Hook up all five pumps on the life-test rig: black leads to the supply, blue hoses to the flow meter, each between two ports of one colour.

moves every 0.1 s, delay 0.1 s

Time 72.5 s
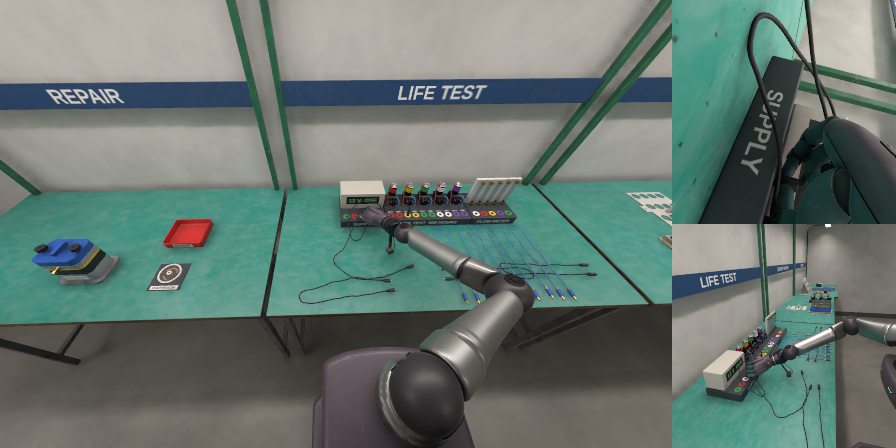C548 R541684431512544589402491518003t516535606i518560608m506544569r490541562l479540557e606634309

R499499499t501495500i500504500m500499504r500500502l500500502
Ri500501500m500500502r500500503l500500502
Rt499501498m500500501
R499498500i500499500l500499501
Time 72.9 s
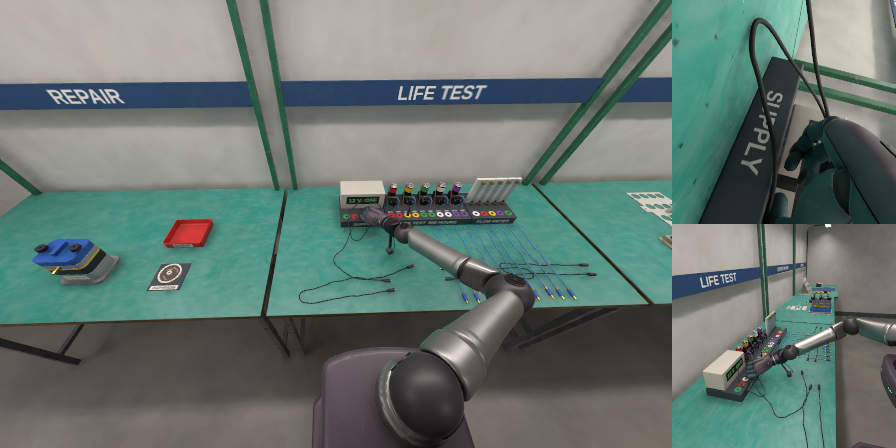C548 R541684431512544589402491518013t518527607i518566607m506544574r490540566l478540559e606634309

R499496500r499500501l501499501
R499490500
R498486500
R499485500r500501500
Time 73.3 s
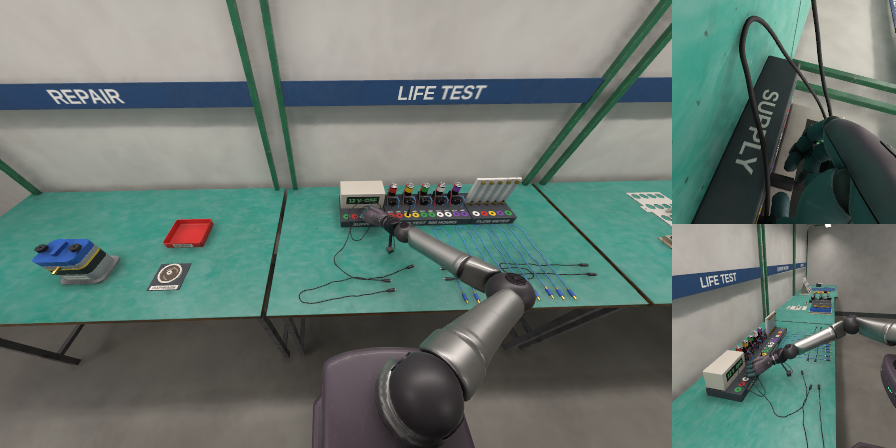C548 R541682431512544589402491518012t517528606i518566607m506544574r490540567l479539560e606632310

R499489500
R500494500
Rr500500499
hold
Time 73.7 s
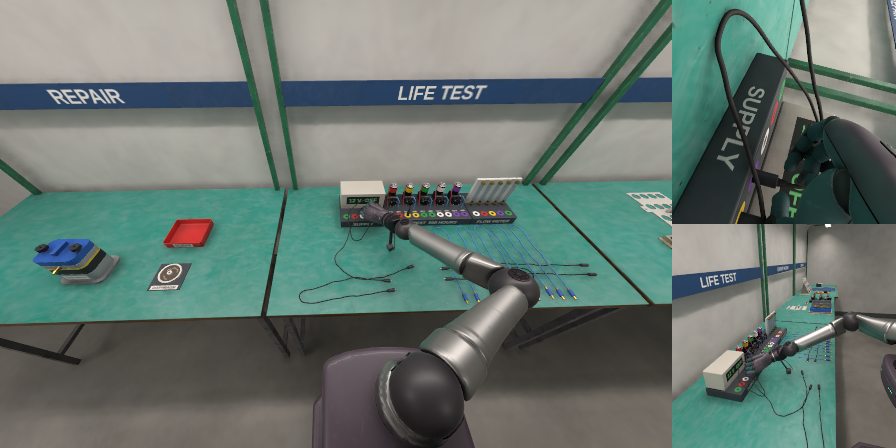C548 R541679431512544589402491518012t517528606i518566607m506543574r490540567l479539560e606628310

hold
R500495490
R500491480
R501485469
R501481462m500500501
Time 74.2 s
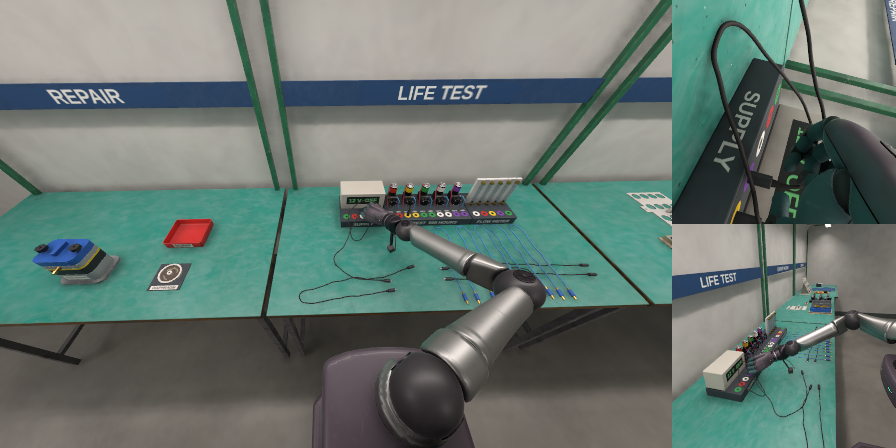C548 R541677427512544589402491518012t517528606i518566607m506543574r490540566l479539560e607627308

R501476457
R500473456
R500471458
R500471463
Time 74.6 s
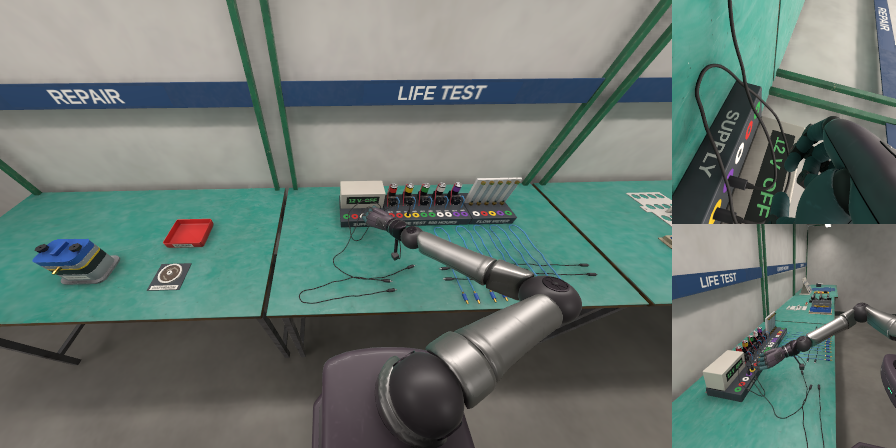C548 R541668413512544589402491518012t517528606i518565607m506543575r490540566l479539560e613618299

R500480474
R500489487
hold
hold
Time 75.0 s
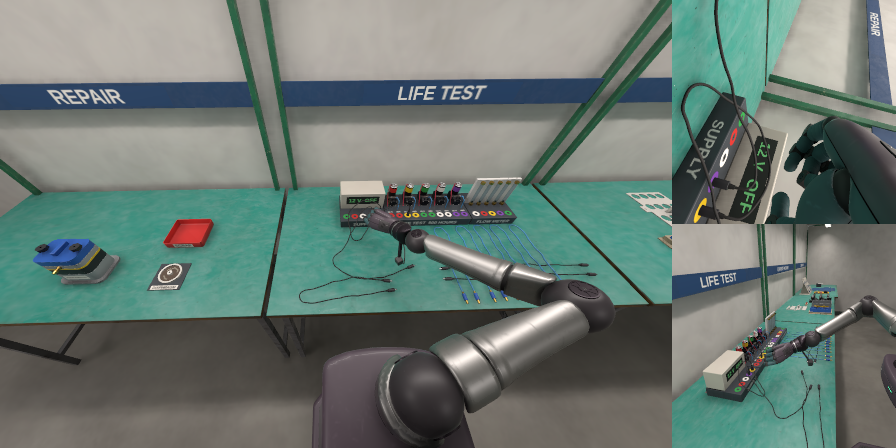C548 R541662405512544589402491518012t517528606i518565607m506543575r490540566l479539560e616609293

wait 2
R499500499
R498501499499499500500
R495504498496497500500
R492507497493494499500
R489510495490492499500
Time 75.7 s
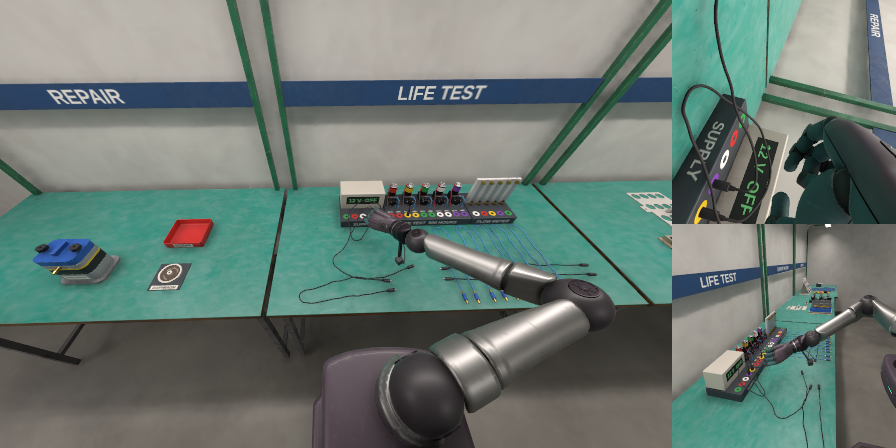C548 R541663405511546588402491517012t517528606i518565607m506543575r490540566l479539560e616608293

R487513493486491498500
R488515490482490497500e481462520
R491514487478489496500e476456521
R496513484475489492500e471453521
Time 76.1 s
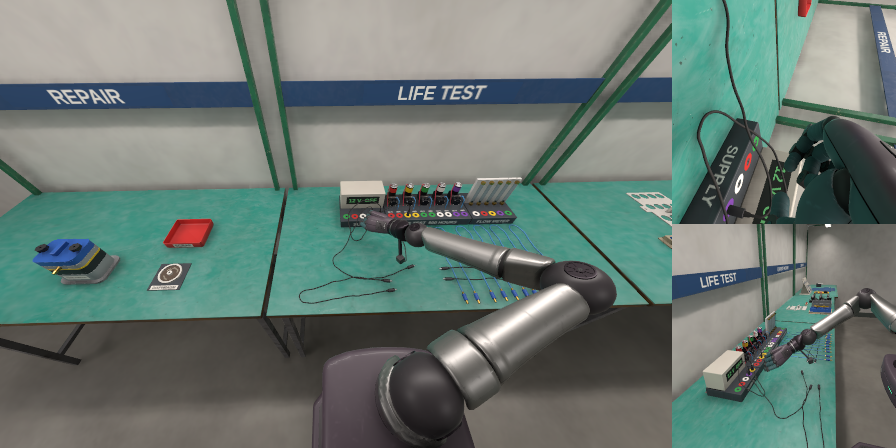C548 R536668403503558581400495507012t517528606i518565607m506543575r490540566l479539560e611598298

R500510481474488487500e466451521
R503507478476484481500
R507505475479477474500
R513503472483468469500
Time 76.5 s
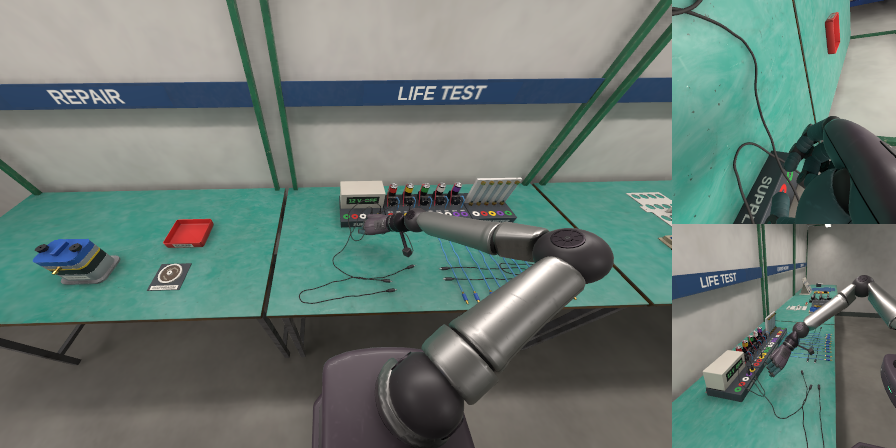C548 R535673396502580561401508492012t517528606i518565607m506543575r490540566l479539560e601582305

R519500471486461466500
R525494472486457464500
R530487473485456464500
R533480475483457466500
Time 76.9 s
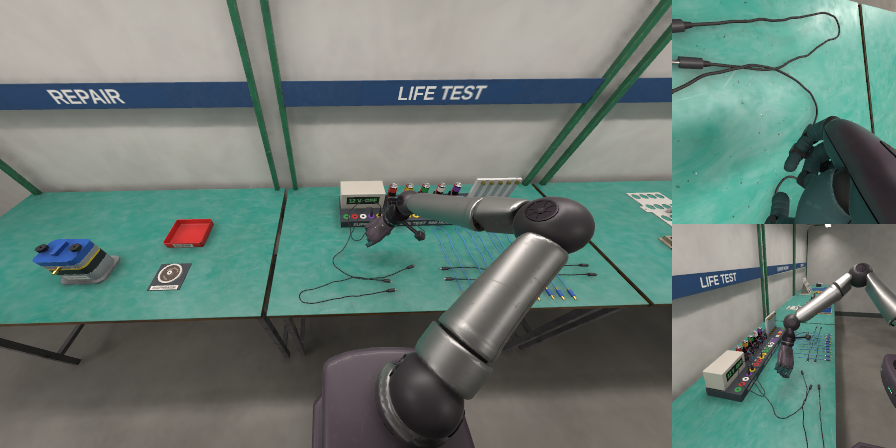C548 R541674386512587547423538449012t517528606i518565607m506543575r490540566l479539560e587570312

R534475477480460469500
R531472478478463472500
R528471479477466475500
R524470481477470477500
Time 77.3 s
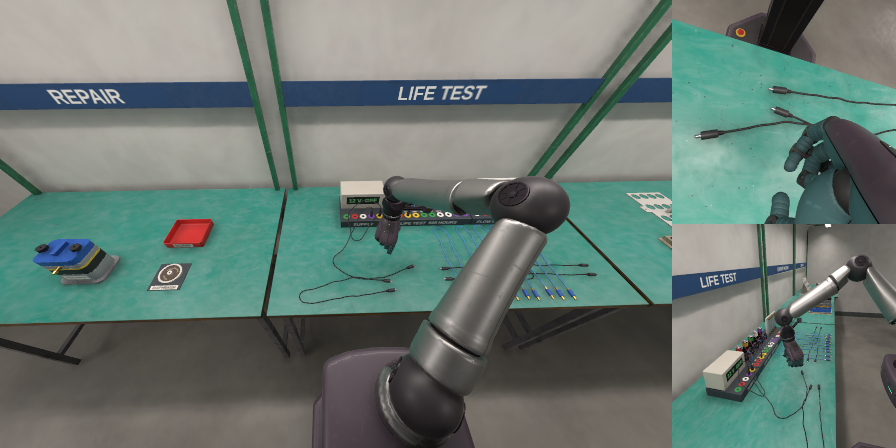C548 R554666377525590536475542413012t517528606i518565607m506543575r490540566l479539560e575563315

R520470484478475480500
R516471487479479483500e484499509
R513474489482483486500e488501508
R510478491485487488500e491502506
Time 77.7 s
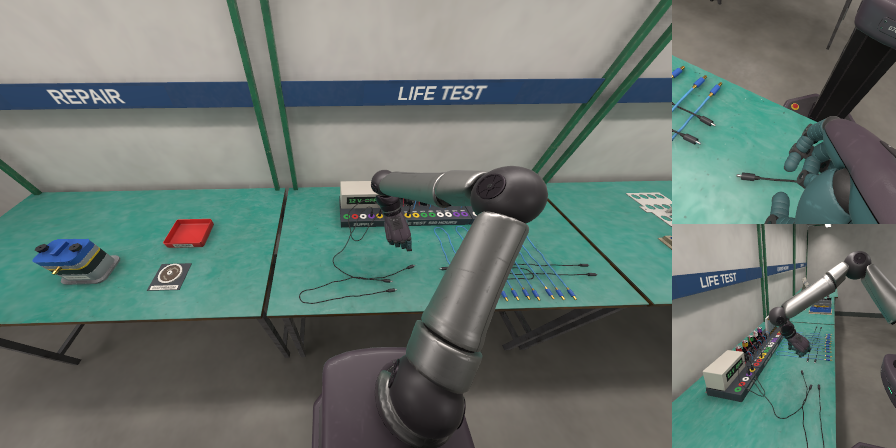C548 R562656371538590522513519403012t517528606i518565607m506543575r490540566l479539560e568561318

R507483493489491491500
R504488496493495494500
R502493497496498497500
hold
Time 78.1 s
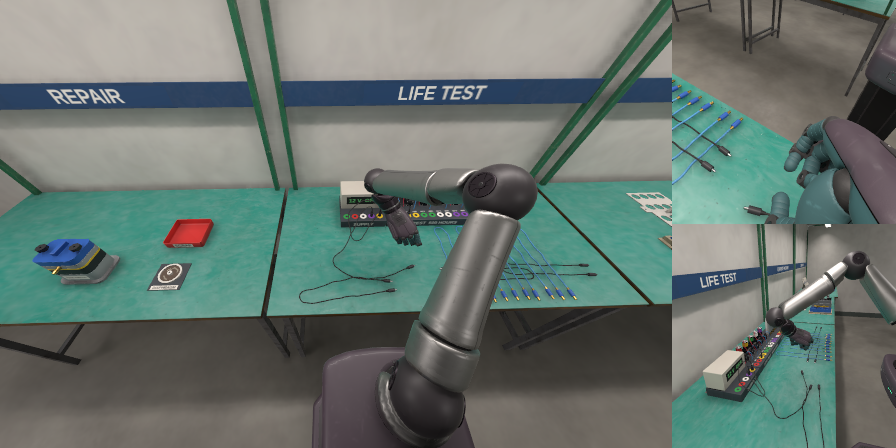C548 R565649368546588514527502404012t517528606i518565607m506543575r490540566l479539560e565561319

hold
hold
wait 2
R501501499
hold
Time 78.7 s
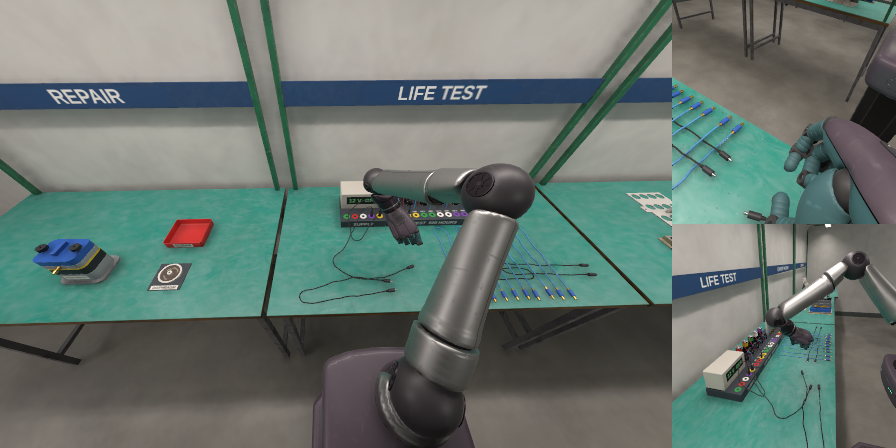C548 R565648368547588513527500404012t517528606i518565607m506543575r490540566l479539560e564561320

hold
hold
R500513499
R500528499
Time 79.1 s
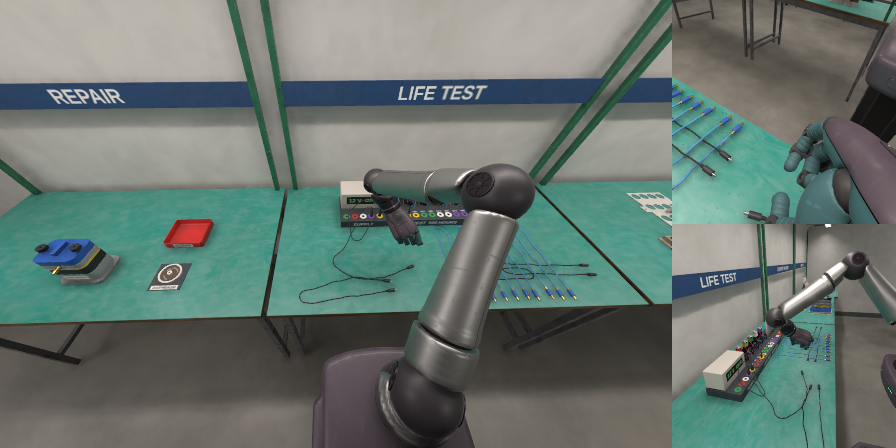C548 R565649368546588513527500404012t517528606i518565607m506543575r490540566l479539560e565561320

R500543499
R501550500
R501554499
R500554499500499500500e503533522
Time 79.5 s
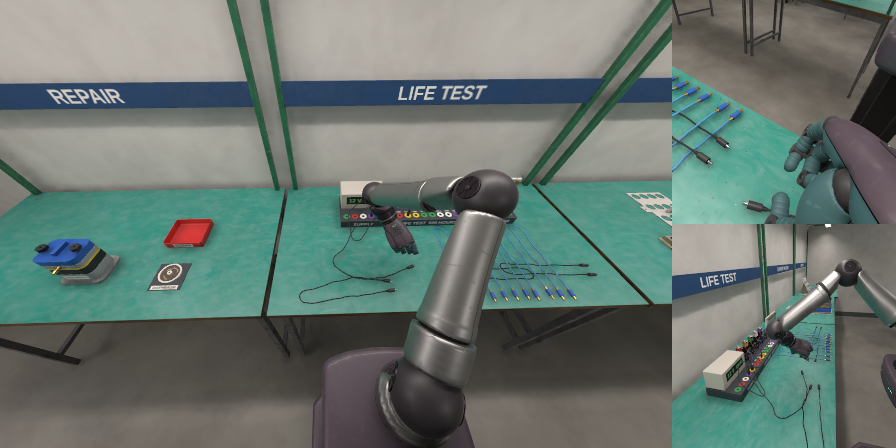C548 R565664368547588513527500404012t517528606i518565607m506543575r490540566l479539560e565567325

R500550498e503532520
R500543499e502529517
R501534499
R500525499
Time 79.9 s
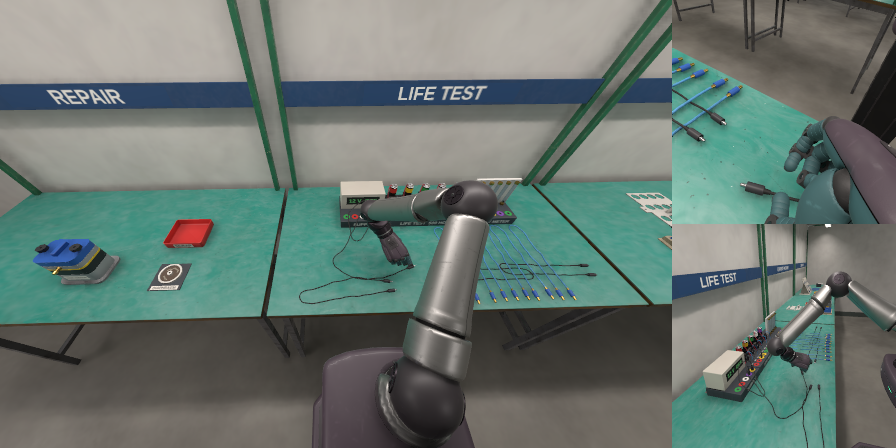C548 R565681368547587513528500404012t517528606i518565607m506543575r490540566l479539560e566578332

R500514499
R500506499
hold
hold
